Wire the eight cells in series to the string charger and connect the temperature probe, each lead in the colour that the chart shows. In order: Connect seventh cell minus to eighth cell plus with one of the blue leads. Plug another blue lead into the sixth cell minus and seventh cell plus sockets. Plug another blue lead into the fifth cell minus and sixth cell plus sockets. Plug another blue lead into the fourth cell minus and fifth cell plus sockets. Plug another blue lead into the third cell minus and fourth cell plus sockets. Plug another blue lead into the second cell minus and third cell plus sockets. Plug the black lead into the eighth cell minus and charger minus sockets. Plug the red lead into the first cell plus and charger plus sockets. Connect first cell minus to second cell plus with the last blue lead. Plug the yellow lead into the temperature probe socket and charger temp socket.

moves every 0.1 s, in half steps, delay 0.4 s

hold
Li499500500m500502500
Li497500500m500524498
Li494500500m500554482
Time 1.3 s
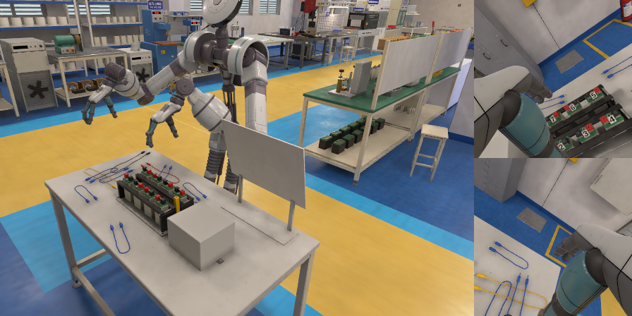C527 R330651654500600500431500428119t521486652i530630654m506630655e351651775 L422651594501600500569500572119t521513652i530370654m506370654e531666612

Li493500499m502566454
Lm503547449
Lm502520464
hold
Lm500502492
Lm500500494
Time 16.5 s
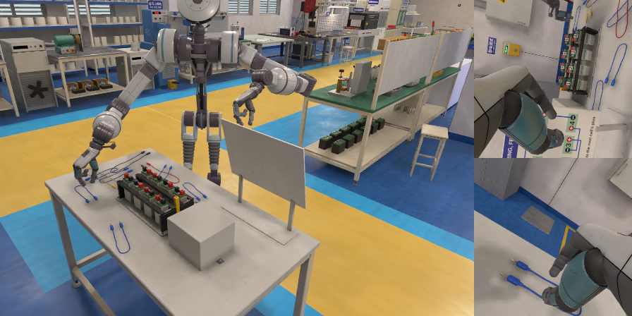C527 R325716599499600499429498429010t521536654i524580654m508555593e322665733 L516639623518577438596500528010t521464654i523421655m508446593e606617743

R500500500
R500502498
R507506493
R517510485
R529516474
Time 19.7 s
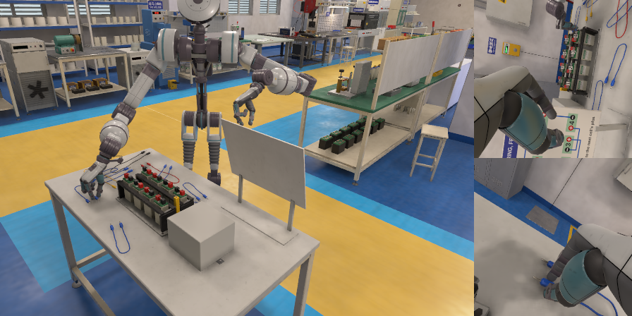C527 R335728590499600498429498429000t521541655i525570656m508554593e333668724 L517639623518577438596500528010t521464654i523421655m508446593e606618743

Rm500500496
hold
Rm500500496
L496500497t500501500i500498500
R498506502m500500496 L484500497t500505500i499495500
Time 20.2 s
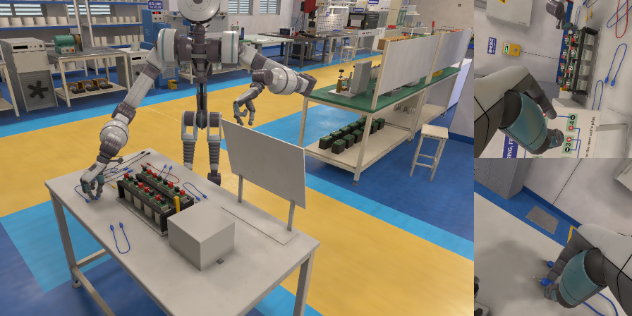C527 R335728590499600498429498429000t520542654i525569655m508554587e333668724 L517639623518576438596500528010t521464654i523421655m508446593e606618743

R498500502 L468498497500502500500
R498490500m500501498 L440496494498504500500
R500474498 L416492494496506499500
R504452499e487486496 L399492496496506499500
R508436499e483484495 L395492495496506499500
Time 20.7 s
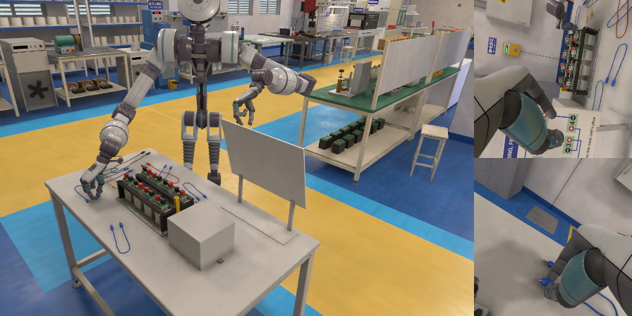C527 R335728590498600498429497429000t520543654i524570655m508554581e333668724 L516638623518576438596500528011t521464654i523420655m508446593e605618742

R512416500500494500500e477480494 L393492495496506499500
R516406501502486500500 L393494495496508499500
R517394497502478500500 L393492495496508499500
R517392497502472498500 L393492495496506499500
R516392499502468498500 L391494494496506499500
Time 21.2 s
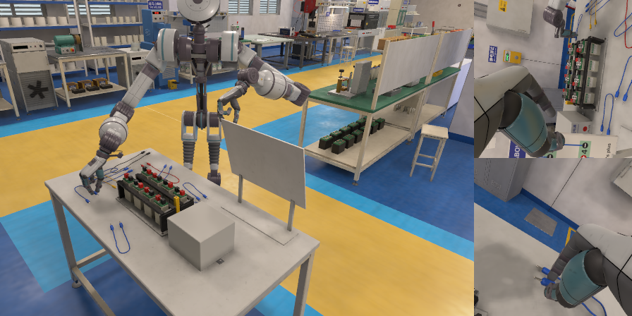C527 R335719589498600497429496429000t520543654i524570655m508555579e331666724 L494636621515575435597501523017t521469654i523416655m508446593e594630727

R516392499500468498500e461458490 L391492494496508501500
R519392497500468498500e462456486 L393494495496508501500
R517390497500466500500 L393492495496506499500
R518394499502466498500 L393494495496506499500
R519390497502468498500 L394490493496508499500
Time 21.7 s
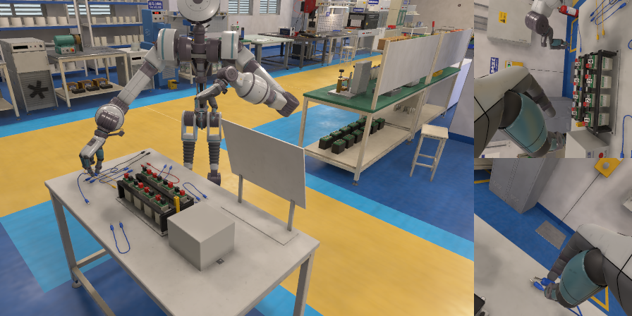C527 R340692589498600497445497417000t520543654i524570655m508555579e323659722 L466634619512572432598501518017t521469654i523416655m508446593e574640708

R519390497500468498500 L391492494496508501500
R517390497500468498500t504514496 L394492493496508501500
R516390499500466498500 L393492495496508499500
R517390497500466498500 L393492495496506499500
R517392497502468498500 L393492495496506501500
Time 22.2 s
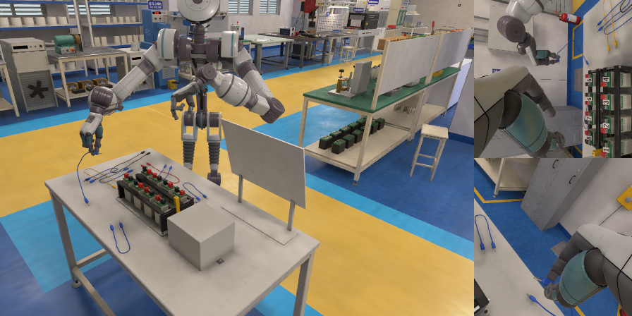C527 R345664588498600497471497404000t520543653i524570655m508555579e315648717 L437632617508570429599501511017t521469654i523416655m508446593e552644692

R517392497502468498500 L394492493496508501500
R519390497500468498500 L394490493496508501500
R517390497500468498500 L394492493496508501500
R516390499500468500500 L393492495496508501500
R516390499500468500500 L393492495496508499500
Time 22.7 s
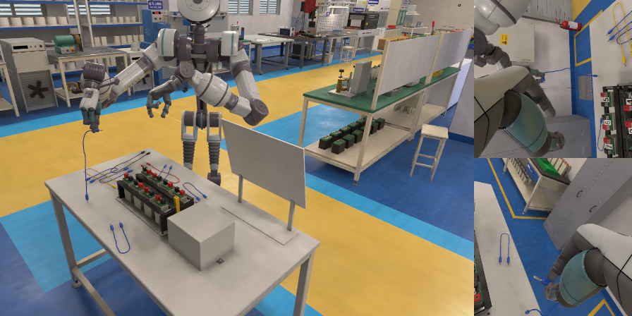C527 R349636588499600497499497400000t520543654i524570655m508555579e312636709 L409629615504568426600501506017t521469654i523416655m508446593e528644681

R519392497500468498500 L393492495496508499500e409486487
R517392497500468498500 L394492493496508501500
R517394497500468500500 L399494487496506501500
R517394497500468500500 L408496481496506501500
R519396497500470498500 L431504464496506501500e461456481
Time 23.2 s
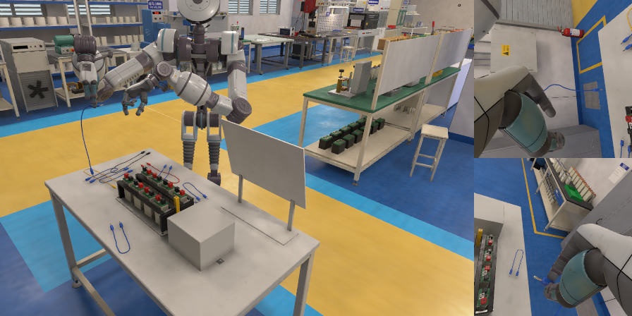C527 R354607587500600497528497404000t520543654i524570655m508555579e314622698 L381627613499565424600500499017t521469654i523416655m508446593e505640674

R517406497500472500500 L456514448e486452477
R514430498500480500500 L481514446e499466484
R509458497502488500500 L494516461e506478487
R502480498500494500500 L502510478e512486490
hold
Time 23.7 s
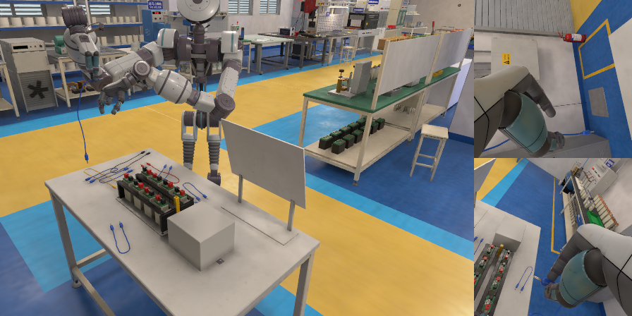C527 R358579587502600497555497416000t520543654i524570655m508555579e320603685 L355626609496563422600499494017t521469654i523416655m508446593e484634670

hold
hold
hold
L500500498
R500500500
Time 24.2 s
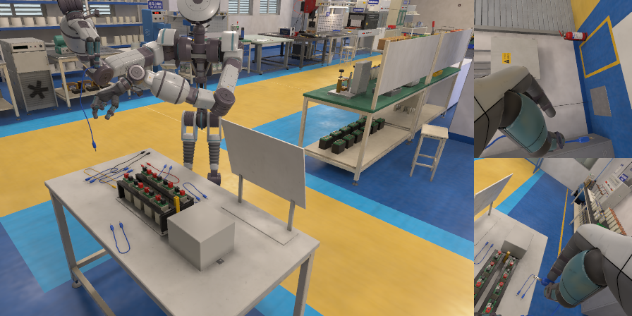C527 R360568586502600497564497423000t520543654i524570655m508555579e323595681 L353628600495562422600500493017t521469654i523416655m508446593e485627667

hold
hold
hold
hold
hold
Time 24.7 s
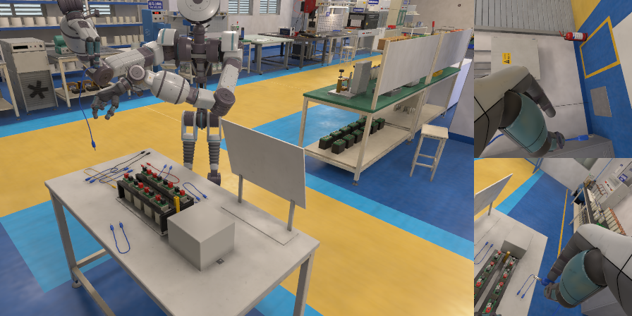C527 R360568586502600497563497423000t520543654i524570655m508555579e323595681 L353628600495562422600500493017t521469654i523416655m508446593e485627667

hold
hold
hold
hold
hold
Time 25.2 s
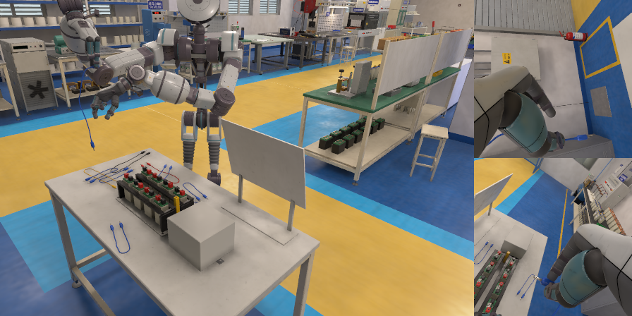C527 R360568586502600497563497423000t520543654i524570655m508555579e323595681 L353628600495562422600500493017t521469654i523416655m508446593e485627667

hold
hold
hold
hold
hold
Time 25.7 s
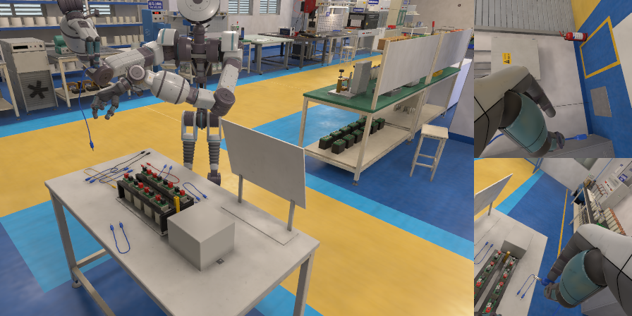C527 R360568586502600497563497423000t520543654i524570655m508555579e323595681 L353628600495562422600500493017t521469654i523416655m508446593e485627667

hold
hold
hold
hold
L499508492502506498500
L499518480507512497500
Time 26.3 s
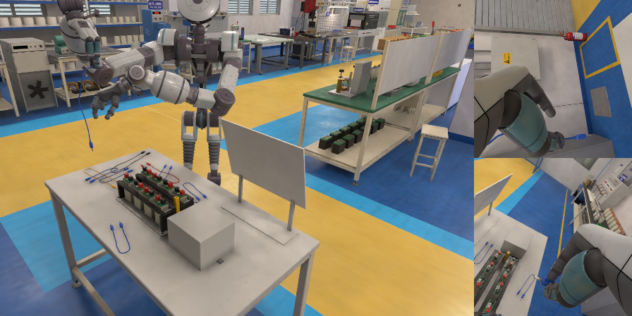C527 R360568586502600497563497423000t520543654i524570655m508555579e323595681 L353628600495562422600500493017t521469654i523416655m508446593e485627667

L500530462509520495500
L500540449513526494500
L500548439515530494500
L498550439517532495500e484456485
L495546442515532494500e477440482
L495540444513528494500e464436486
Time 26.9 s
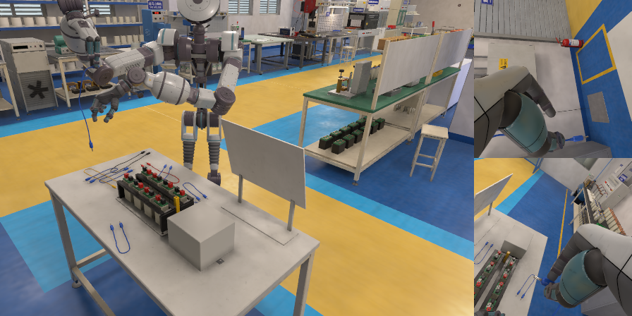C527 R360568586502600497563497423000t520543654i524570655m508555579e323595681 L352632597490565425599498485017t521469654i523416655m508446593e485625666

L492534452511520498500e457448493
L490528460506510499500e456462497
L487520467e460470499
L486516471e461472502
L489512478e469478501
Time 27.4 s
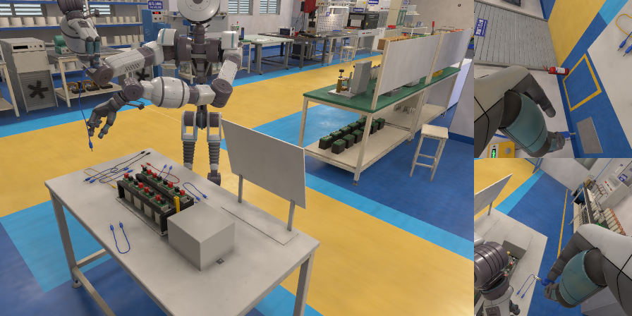C527 R360568586502600497563497423000t520543654i524570655m508555579e323595681 L351644583477574437592496461017t521469654i523416655m508446593e480612662

L492508487e478486500
L497506491e490492498
hold
hold
hold
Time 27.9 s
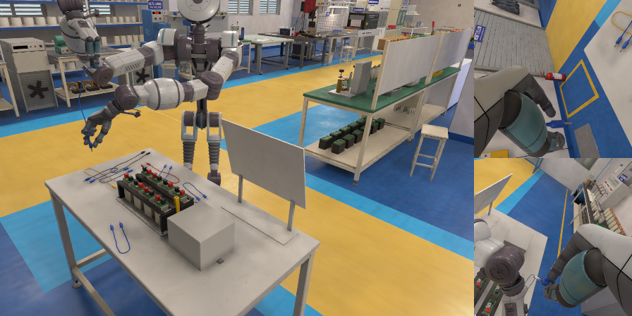C527 R360568586502600497563497423000t520543654i524570655m508555579e323595681 L348650574473577442589497455017t521469654i523416655m508446593e470604663

hold
R500500500
hold
L500500500
hold
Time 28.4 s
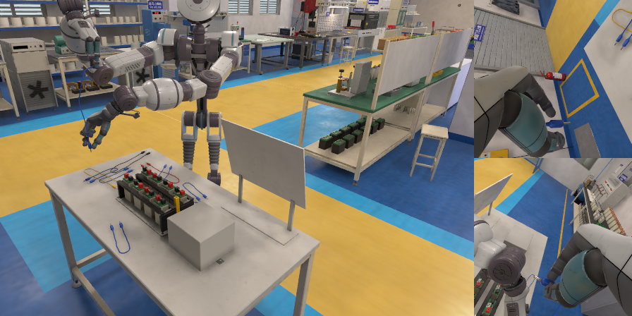C527 R360568586502600497563497423000t520543654i524570655m508555579e323595681 L348651572473577442589497455017t521469654i523416655m508446593e469603662

hold
hold
hold
hold
hold
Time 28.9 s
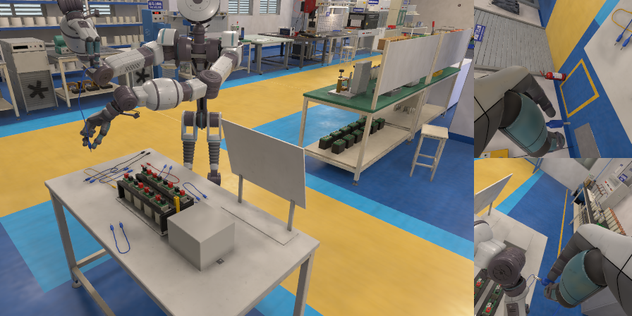C527 R360568586502600497563497423000t520543654i524570655m508555579e323595681 L348651573474577442589497455017t521469654i523416655m508446593e469603662

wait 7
Rt505514496i502486495
hold
hold
hold
hold
hold
hold
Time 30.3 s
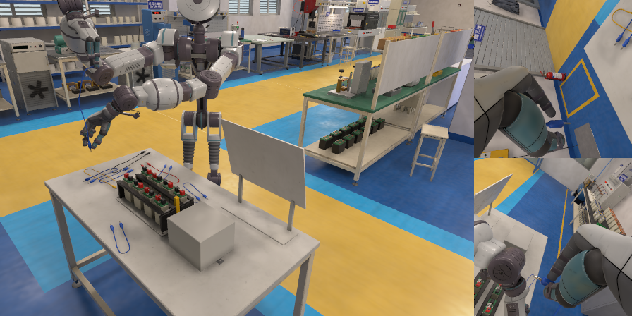C527 R360568586502600497563497423000t521543654i524570655m508555579e323595681 L348651573474577442589497455017t521469654i523416655m508446593e469603662

hold
hold
hold
Rt502514496
hold
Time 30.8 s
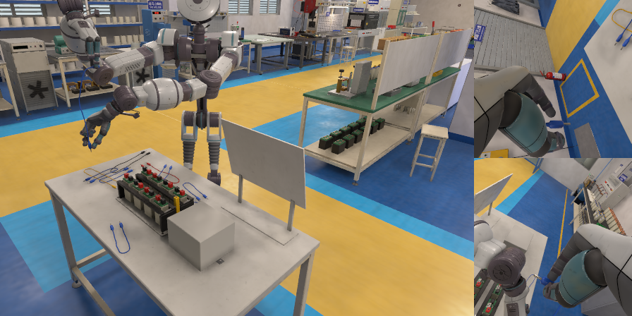C527 R360568586502600497563497423000t522543654i524570655m508555579e323595681 L348651573474577442589497455017t521469654i523416655m508446593e469603662

hold
hold
hold
hold
hold
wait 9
